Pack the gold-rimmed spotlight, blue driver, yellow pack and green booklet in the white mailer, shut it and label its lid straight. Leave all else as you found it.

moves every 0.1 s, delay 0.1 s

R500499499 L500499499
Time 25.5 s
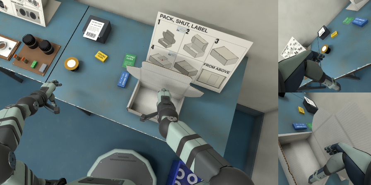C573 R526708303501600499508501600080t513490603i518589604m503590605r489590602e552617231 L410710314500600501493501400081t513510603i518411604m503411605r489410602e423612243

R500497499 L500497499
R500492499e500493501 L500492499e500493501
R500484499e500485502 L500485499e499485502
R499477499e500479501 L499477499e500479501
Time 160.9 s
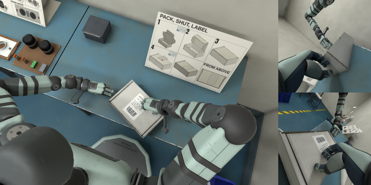C573 R515723298500600500411501545033t516518605i518563605m503563605r490564603e556612265 L467734320566574489427567512016t512475605i519448605m505446605r492466555e366674307

R521503510500489500500t497496500 L514500490500489500500
R521503510500489500500 L515500490500489500500i501498501
R521503510500490500500t496497500 L515499490500489500500
R521503510501490500500 L516499490500490500500i501498501
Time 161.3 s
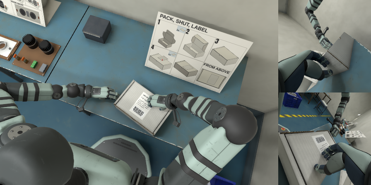C573 R523723302500600500405500531034t515516605i518563605m503562605r490564603e558614265 L473734316567574499426567500016t512475605i520448605m505446605r492466555e366676306

R521503510500489500500t496497500 L517499490500489500500i500497501
R521503510500489500500 L517500490500489500500
R520503511500489500500 L518500489500489499500e509520496
R519503510500490499500t497498500 L517500490500490499500
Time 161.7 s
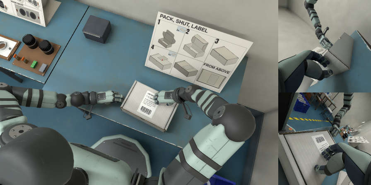C573 R531723306500600500401500516035t513515604i518563605m503562605r490564603e558616267 L479734313566575509426567489016t512475605i520447606m505446605r492466555e368681305

R513503506500493499500m501503500 L512499493500493500500
Rt497498500
Rm500503501 L501500499i501497500
Ri500499500m500502501
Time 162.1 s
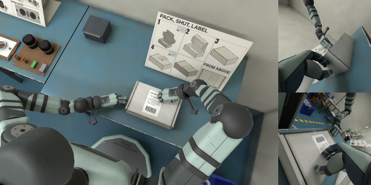C573 R535723308500600500400500508036t512515604i518564605m504564605r490564603e558619268 L483734311565574515428567483017t512475605i520447605m505446605r492466555e371687304

R501501499 L499500499t500501500i501496500m500499500
R498494498500501500500 L491497499t500504500i501492500m500496500
R494486495500504500500t499499500 L481493499t500508500i501488500m500492500
R481486487500510500500t501501500m499500500 L475490500t500510500i500488500m500490500
R470493479500515500500t502502500m500498499 L474490500t500511500i499491500m500489500
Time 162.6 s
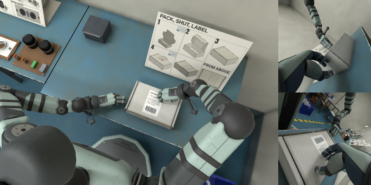C573 R534721308500600500401500511038t510514604i518563605m504565606r490564603e558616267 L479733311565574515428567483026t512479605i521439605m505442605r492466555e367684303

R464499476500517500500e500489491 L477488500t500511500i499493500m500489500
R466501478500517501500m500499500e500493494 L479486501t500512500i500492500m500489500
R474505482500514501500e500499499 L481484501t500512500i500491500m500489500
R483510487500510500500 L482482501t500512500i500490500m500489500
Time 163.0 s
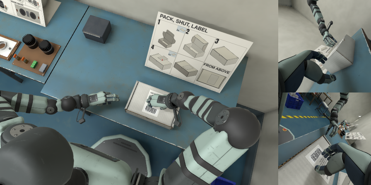C573 R520719299500600500406500533035t512515604i518563605m504563605r490564603e557610263 L469728311565574515428567483052t512493605i520428605m505428606r492466555e360675299

R491511492 L482481501t500511499i499492500m500489499
R496510496 L482481501t501510498i500493499m500490499
R499506498 L482481500i500494499
R501503498 L484482500i500495499
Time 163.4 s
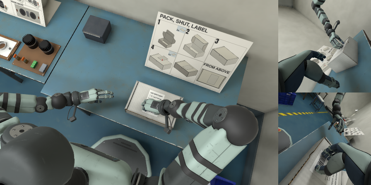C573 R515723296500600500409500542035t512515604i518563605m503563605r490564603e557612265 L461721312565574515428567483079t512507604i520416605m505414605r492466555e353666294

L490489500
hold
L501499499
Rt501501500 L501499499
